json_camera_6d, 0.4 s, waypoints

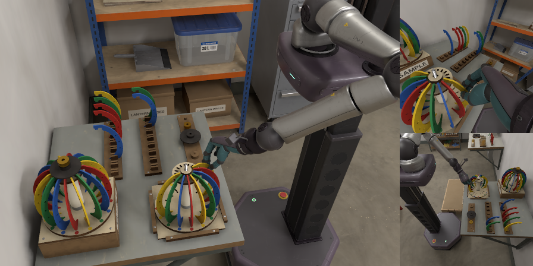R 26 100 1147, -45 78 43, -50 -62 60, 0, tips 15 38 124, 24 52 125, 6 53 125, -10 38 59, -21 40 55. Base. Camera 991, 1 -74 -67
{"arm": {"position": [0.026, 0.100, 1.147], "rotation": [-0.738, -0.058, -0.673, -0.503, -0.618, 0.604], "gripper": 0.000, "thumb": [0.015, 0.038, 0.124], "index": [0.024, 0.052, 0.125], "middle": [0.006, 0.053, 0.125], "ring": [-0.010, 0.038, 0.059], "little": [-0.021, 0.040, 0.055]}, "base": [0.000, 0.000, 0.000]}

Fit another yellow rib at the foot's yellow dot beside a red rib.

{"arm": {"position": [0.026, 0.103, 1.149], "rotation": [-0.737, -0.051, -0.674, -0.507, -0.618, 0.601], "gripper": 0.001, "thumb": [0.016, 0.050, 0.120], "index": [0.022, 0.046, 0.123], "middle": [0.006, 0.048, 0.122], "ring": [-0.010, 0.038, 0.059], "little": [-0.020, 0.040, 0.055]}, "base": [0.000, 0.000, 0.000]}
